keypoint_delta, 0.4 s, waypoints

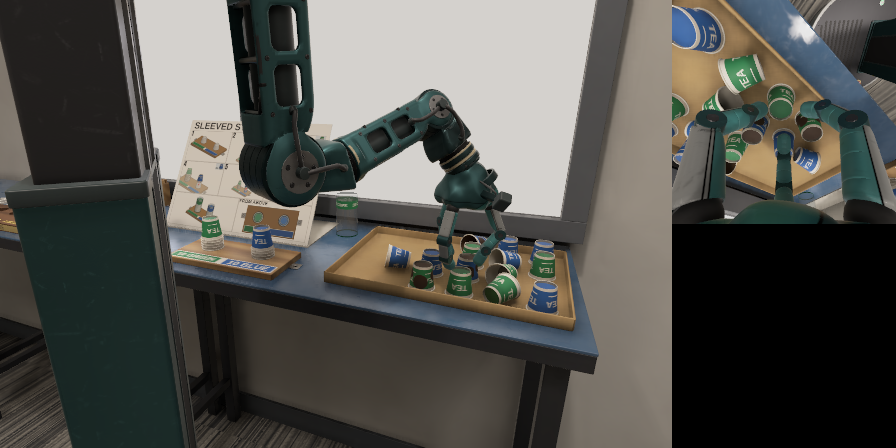R 209 280 677, -1 100 1, -98 -1 22, 45, tips 0 -31 152, 27 15 152, -27 15 152. Base. Camera 356, 0 31 95, 100 1 0

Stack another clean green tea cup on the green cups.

R504501499507499498498500501t500500500i500500500m500500500 B500500500
